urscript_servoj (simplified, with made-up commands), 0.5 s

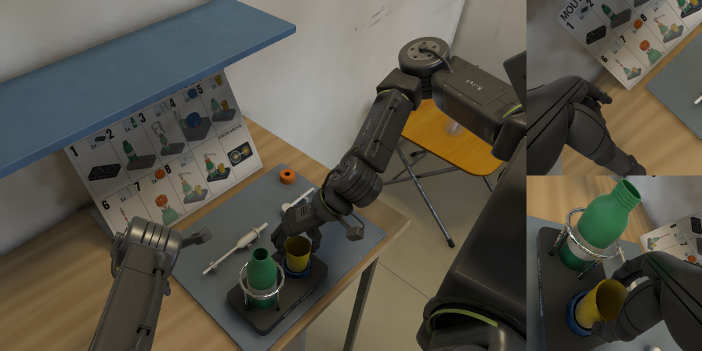R joints 90 33 -110 131 40 -61 76, 395 -5 96, 1 0 -100, 78 62 1, 46, tips 12 9 104, 20 67 105, 5 67 105, -9 36 47, -18 35 43. L joints 117 60 -123 115 70 -49 50, 532 233 184, 0 0 -100, -97 23 0, 60, tips 13 10 103, 13 -87 104, 5 -36 62, -9 -33 55, -18 -33 50. Torso joints 701. Base. Camera 121 422 800, 46 -55 -70, -78 -62 -3
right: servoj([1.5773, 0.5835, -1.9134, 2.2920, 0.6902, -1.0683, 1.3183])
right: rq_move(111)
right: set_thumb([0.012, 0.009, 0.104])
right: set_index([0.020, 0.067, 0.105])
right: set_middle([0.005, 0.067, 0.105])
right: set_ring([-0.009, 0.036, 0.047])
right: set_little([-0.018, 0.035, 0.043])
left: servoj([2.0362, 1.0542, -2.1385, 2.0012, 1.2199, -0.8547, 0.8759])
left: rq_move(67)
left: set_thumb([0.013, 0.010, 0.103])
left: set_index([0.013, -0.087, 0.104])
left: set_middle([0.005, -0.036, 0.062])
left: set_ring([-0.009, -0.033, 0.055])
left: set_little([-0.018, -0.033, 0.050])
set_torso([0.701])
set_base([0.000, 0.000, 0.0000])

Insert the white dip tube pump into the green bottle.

right: rq_move(41)
right: set_thumb([0.012, -0.001, 0.104])
right: set_index([0.020, 0.079, 0.105])
right: set_middle([0.005, 0.079, 0.105])
right: set_ring([-0.009, 0.035, 0.050])
right: set_little([-0.018, 0.034, 0.046])
left: rq_move(80)
left: set_thumb([0.013, 0.006, 0.104])
left: set_index([0.013, -0.086, 0.104])
left: set_ring([-0.009, -0.034, 0.055])
left: set_little([-0.018, -0.033, 0.049])
set_base([0.000, 0.000, -0.0003])
